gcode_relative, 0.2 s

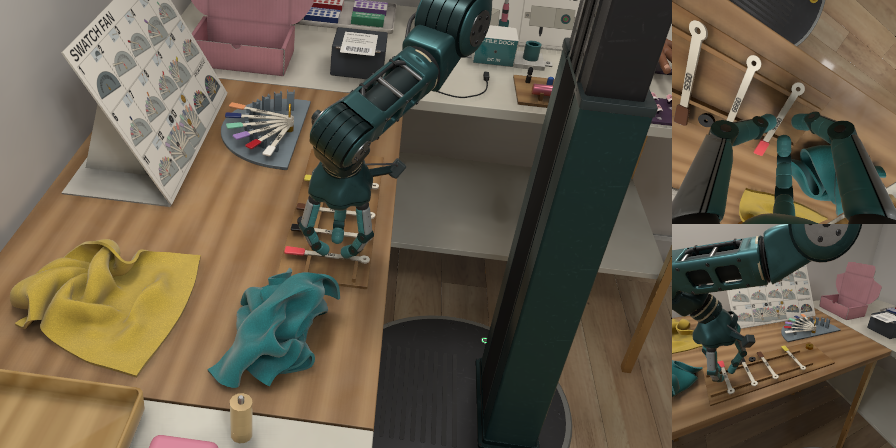R 267 239 46, 0 0 -100, -1 100 0, 22, tips 0 -19 152, 17 10 152, -17 10 152. Base. Camera 196 1151 766, 6 -80 -60, -99 -13 7

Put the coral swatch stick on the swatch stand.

G91 G1 X0.1 Y-0.9 Z-10.9 A0.0 B0.0 C0.5 S21.9
